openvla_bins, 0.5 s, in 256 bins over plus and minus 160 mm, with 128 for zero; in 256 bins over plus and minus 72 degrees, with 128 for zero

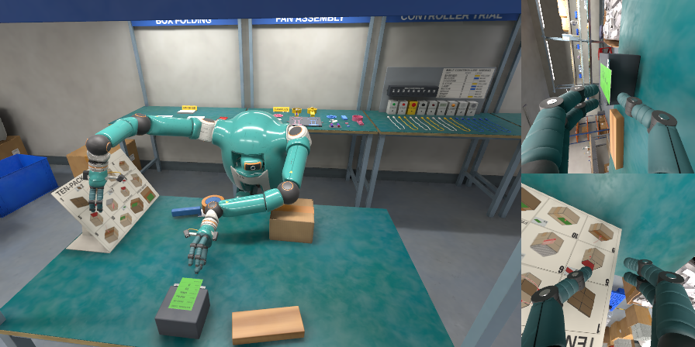R -602 114 1011, -23 90 38, 32 44 -84, 45, tips 0 -32 146, 12 30 147, -12 30 146. L -211 300 889, -12 66 -74, 5 75 66, 26, tips 0 22 146, 12 -21 146, -12 -21 147. Base. Camera 765, -1 -89 -46

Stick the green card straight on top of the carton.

128 128 128 128 128 128 91 128 128 128 128 128 128 128 128 128 125 145 111 128 127 128 53 128 128 128 128 128 128 128 128 128 128 128 128
